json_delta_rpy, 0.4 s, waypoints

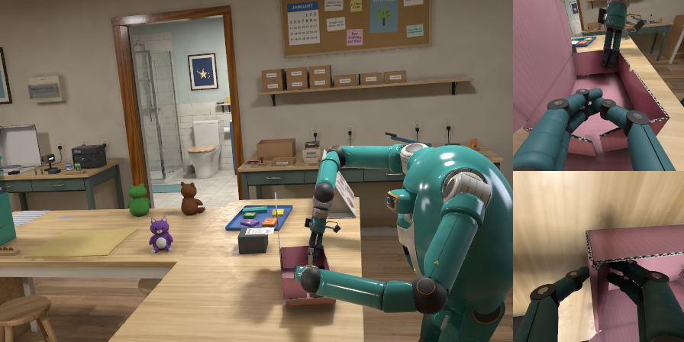R 448 -101 46, 26 16 -95, -7 99 15, 24, tips 0 -20 145, 12 23 146, -12 19 146. L 472 102 73, 2 -95 -32, -99 2 -14, 0, tips 0 -1 142, 12 -2 145, -12 -3 145. Base. Camera 523 1587 732, 6 -98 -21, -100 -4 -8

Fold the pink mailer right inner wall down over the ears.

{"right": {"position": {"x": 0.0, "y": 2.2, "z": -2.7}, "rotation": {"roll": 0.1, "pitch": 0.2, "yaw": 0.1}, "grip": 0.18, "thumb": {"thumb_x": 0.0, "thumb_y": 3.1, "thumb_z": -0.9}, "index": {"index_x": 0.0, "index_y": 0.3, "index_z": 0.3}, "middle": {"middle_x": 0.0, "middle_y": -0.2, "middle_z": -0.1}}, "left": {"position": {"x": -0.2, "y": 0.4, "z": -6.8}, "rotation": {"roll": -0.5, "pitch": 0.1, "yaw": 0.2}, "thumb": {"thumb_x": 0.0, "thumb_y": -20.8, "thumb_z": -14.8}, "index": {"index_x": 0.0, "index_y": 17.1, "index_z": -9.6}, "middle": {"middle_x": 0.0, "middle_y": 18.5, "middle_z": -10.3}}, "base": {"forward": -0.1, "left": -0.1, "turn_left": 0.0}}
